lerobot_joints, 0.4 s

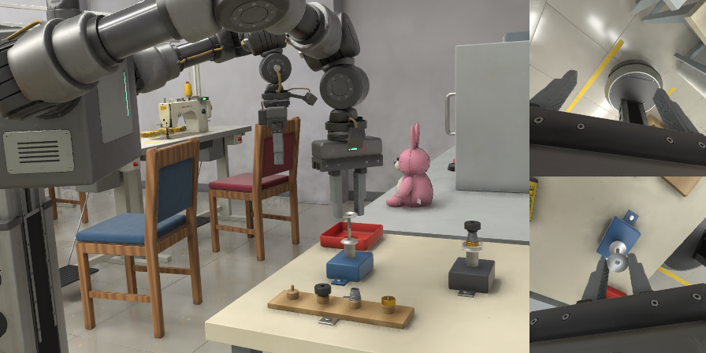R joints 109 17 -118 90 -68 18 -126, 566 -165 115, 0 0 -100, -95 -31 0, 28. L joints 109 40 -100 124 -84 13 173, 445 259 155, 0 0 -100, 0 -100 0, 110. Torso joints 677. Camera 468 -1157 351, -4 98 -17, 100 3 -5
{"right_j1.pos": 109.2, "right_j2.pos": 17.3, "right_j3.pos": -117.7, "right_j4.pos": 90.4, "right_j5.pos": -68.1, "right_j6.pos": 18.2, "right_j7.pos": -125.7, "right_grip.pos": 26, "left_j1.pos": 108.6, "left_j2.pos": 40.3, "left_j3.pos": -99.9, "left_j4.pos": 123.8, "left_j5.pos": -84.0, "left_j6.pos": 13.0, "left_j7.pos": 172.9, "left_grip.pos": 100, "t1.pos": 676.8}

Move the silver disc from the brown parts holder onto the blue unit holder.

{"right_j1.pos": 108.5, "right_j2.pos": 17.2, "right_j3.pos": -117.9, "right_j4.pos": 90.2, "right_j5.pos": -67.6, "right_j6.pos": 17.6, "right_j7.pos": -125.7, "right_grip.pos": 22, "left_j1.pos": 108.6, "left_j2.pos": 40.3, "left_j3.pos": -99.9, "left_j4.pos": 123.7, "left_j5.pos": -84.0, "left_j6.pos": 13.0, "left_j7.pos": 172.9, "left_grip.pos": 100, "t1.pos": 676.8}
